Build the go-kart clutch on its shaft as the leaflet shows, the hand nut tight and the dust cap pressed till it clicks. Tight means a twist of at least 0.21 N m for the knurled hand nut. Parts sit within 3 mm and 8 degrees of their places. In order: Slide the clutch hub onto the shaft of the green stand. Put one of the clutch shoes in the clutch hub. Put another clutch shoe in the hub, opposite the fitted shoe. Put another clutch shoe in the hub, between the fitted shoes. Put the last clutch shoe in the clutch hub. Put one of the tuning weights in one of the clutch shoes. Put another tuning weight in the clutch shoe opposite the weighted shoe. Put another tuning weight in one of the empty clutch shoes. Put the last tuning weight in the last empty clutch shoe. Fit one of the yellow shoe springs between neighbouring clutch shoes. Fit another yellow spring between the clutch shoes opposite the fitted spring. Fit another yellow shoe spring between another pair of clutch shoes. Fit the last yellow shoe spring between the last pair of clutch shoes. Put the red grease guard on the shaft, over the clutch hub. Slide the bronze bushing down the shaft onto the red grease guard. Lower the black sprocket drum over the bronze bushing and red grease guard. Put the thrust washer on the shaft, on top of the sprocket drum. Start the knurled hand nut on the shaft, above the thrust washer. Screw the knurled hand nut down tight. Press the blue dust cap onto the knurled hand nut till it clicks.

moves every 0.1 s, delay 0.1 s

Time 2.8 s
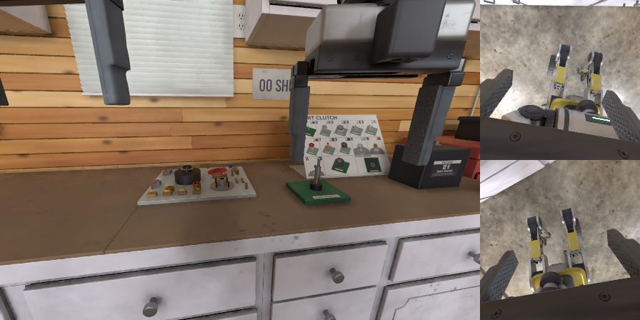C515 R532511291500600500600500494110e591489265 L461496287500600500600500494110e412476246 E504515

hold
R500498500 L500498500
R500494500e500494500 L500494500e500494500
R500489500e501488500 L500489500e499488500
R500484500e501483500 L500484500e499482500
R500479500e500480500 L500479500e500480500
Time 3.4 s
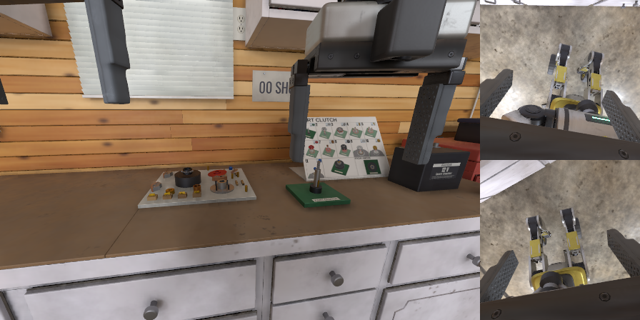C515 R532511291500600500600500494110e591489265 L461496287500600500600500494110e412476246 E504515

R500474500e498478500 L500474500e502478501
R500475500e498478500 L500475500e502478501
R500477500e499478500 L500477500e502478499
R500479500e500479500 L500479500e501479499
R500479500e500479500 L500479500e501479499
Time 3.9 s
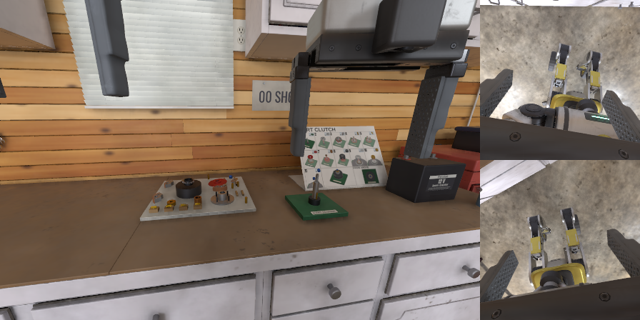C515 R533509291500600500600500494110e590489265 L461494287500600500600500494110e413475246 E504515

R500481500e500480500 L500481500e499480501
R500481500e500480500 L500481500e499480501
R500480500e500480500 L500480500e500480500
R500479500e500479500 L500479500e501479499
R500479500e500479500 L500479500e500479500
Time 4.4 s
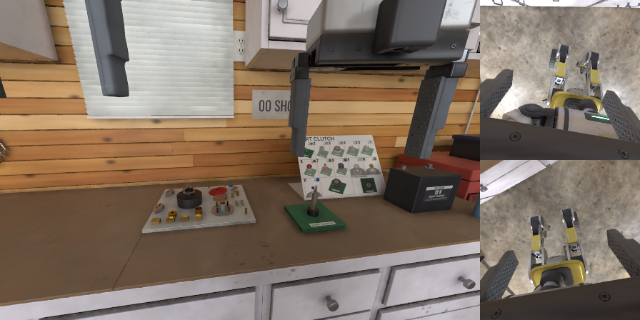C515 R533509291500600500600500494110e590489265 L461494287500600500600500494110e413475246 E504515

R500480500e500479500 L500480500e499480501
R500480500e500480500 L500480500e499480500
R500480500e500480500 L500480500e500480500
R500480500e500480500 L500480500e500480500
R500481500e500480500 L500481500e500480500
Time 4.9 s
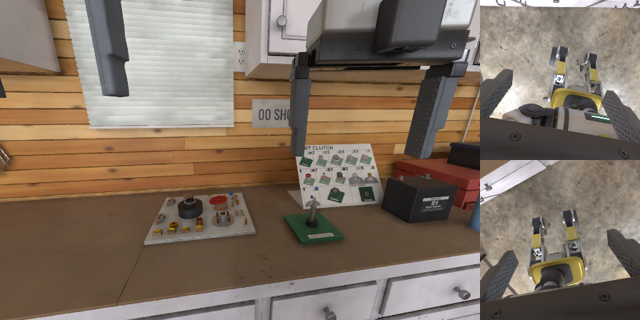C515 R533509291500600500600500494110e590489265 L461494287500600500600500494110e413475246 E504515

R500482500e501481500 L500482500e499481500
R500486500e502482500 L500485500e497482500
R500491500e502487501 L500491500e497487500
hold
hold
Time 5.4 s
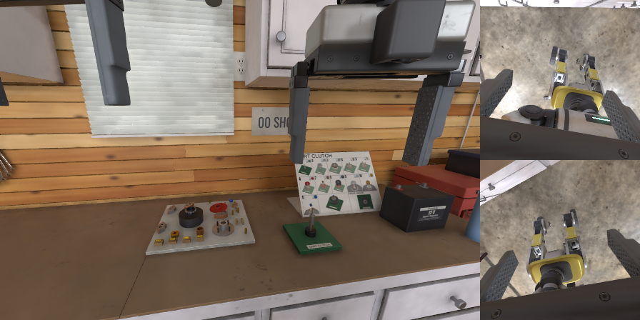C515 R532511291500600500600500494110e591490265 L461497287500600500600500494110e412476246 E504515

hold
hold
hold
B501500499
B504500493
B509500482
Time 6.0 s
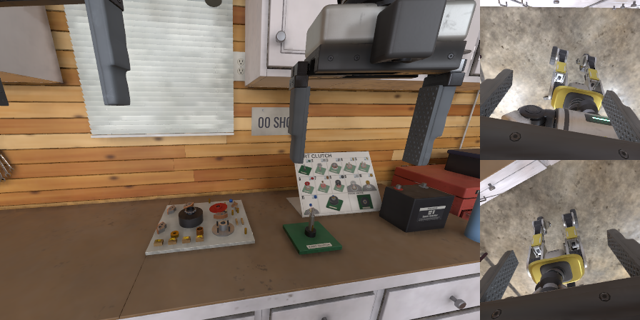C515 R533511291500600500600500494110e591490265 L461496287500600500600500494110e412476246 E504515

B516500470
B522499458
L501500502 B527498448
B531498440
R502500500 B535498434
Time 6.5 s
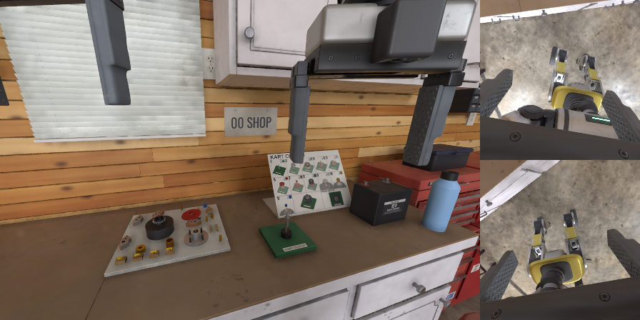C515 R533511291500600500600500494110e591489265 L461496287500600500600500494110e413476246 E504515

L501500501 B538498428
B539497425
B539497424
B539497425
B538498427
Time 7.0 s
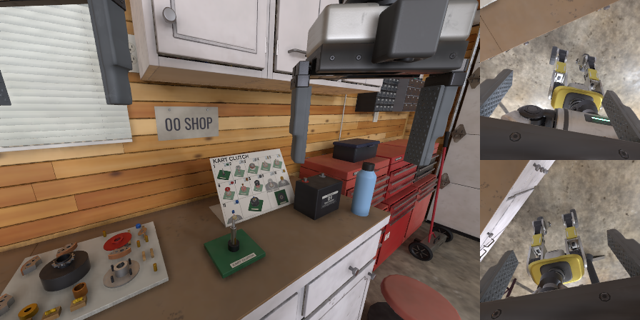C515 R533511291500600500600500494110e591490265 L461496287500600500600500494110e413476246 E504515

B535498432
B531498439
B527498447
B523499457
L499500499 B517500468
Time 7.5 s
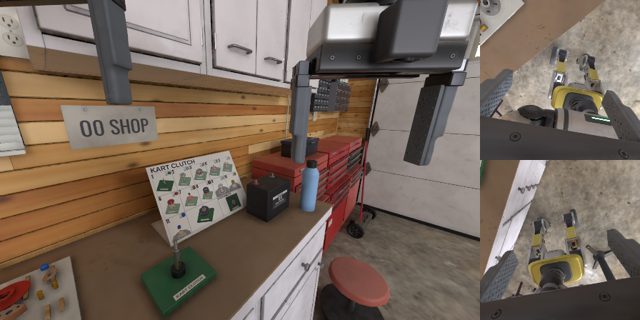C515 R533511291500600500600500494110e591490265 L461496287500600500600500494110e413476246 E504515

B510500479
R498499499 B504500491
L499499497
hold
hold
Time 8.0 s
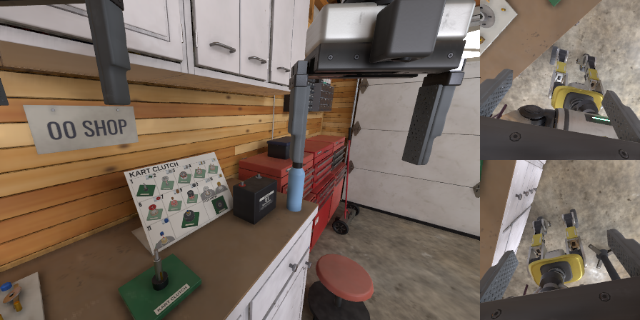C515 R532511291500600500600500494110e591489265 L461496287500600500600500494110e412476246 E504515

hold
hold
hold
E501500
E516506
E543517
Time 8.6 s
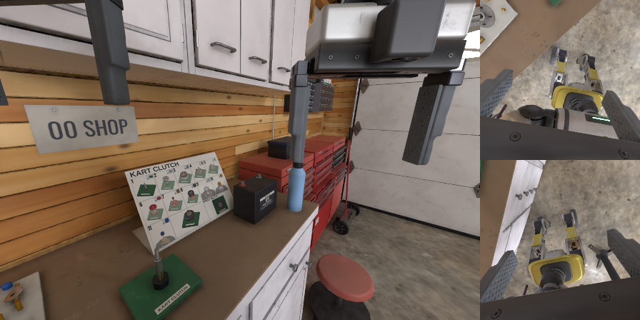C516 R534511291500600500600500492110e591489264 L462496287500600500600500492110e413476247 E504516

E578530
E607540
E623546
E622546
E605540
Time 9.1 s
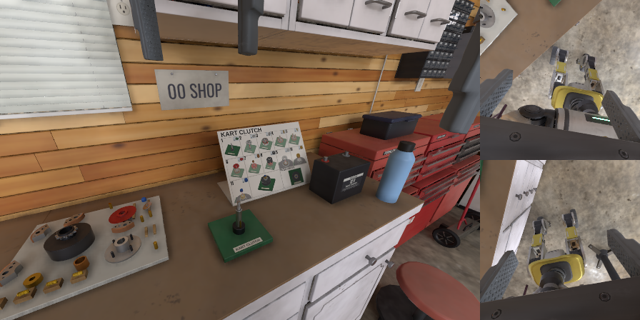C527 R564505266500600500582500442110e600484214 L501490300500600500582500442110e438470291 E535527

E574528
hold
hold
hold
hold
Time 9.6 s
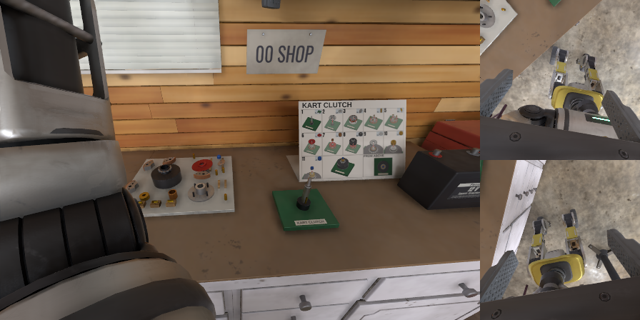C533 R574502250500600500564500423110e595481190 L521488299500600500564500423110e458468305 E550533

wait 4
L501502502499501500500
L502504505499502500500
L503507508498504500500
L504511511497506499500e502511517
L505514514496507499500e503515522
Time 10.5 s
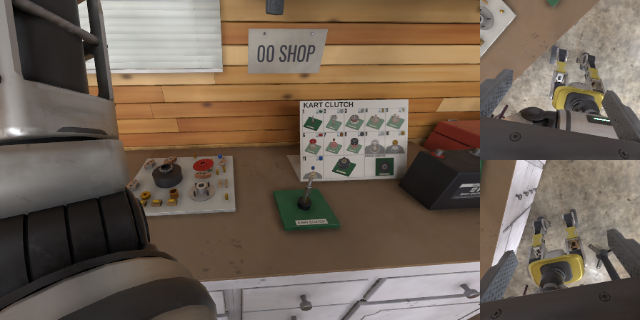C533 R574502250500600500564500423110e595481190 L522490301500600497561498421110e458470310 E550533

L505517517495508499500e503517523
L506521519494508498500e502521525
L506524522494509497500e501525527
L505527525494509496500e499529527
L504531526493509495500e497533527
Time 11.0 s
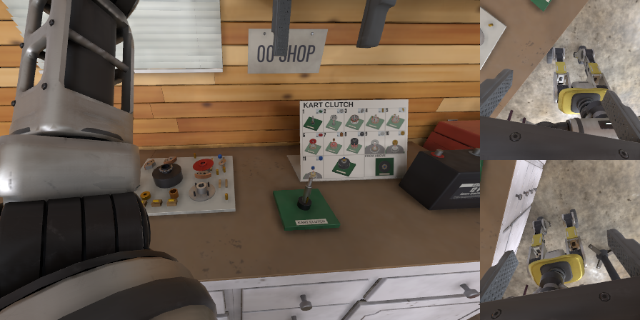C533 R574502250500600500564500423110e595481190 L525501312503599487547487413110e459483324 E550533

L502534527493508495500e495536526
L500536528494507494500e492538524
L497539529495506494500e488540520
L493541530496506494500e485541516
L490543530496504494500e481542512
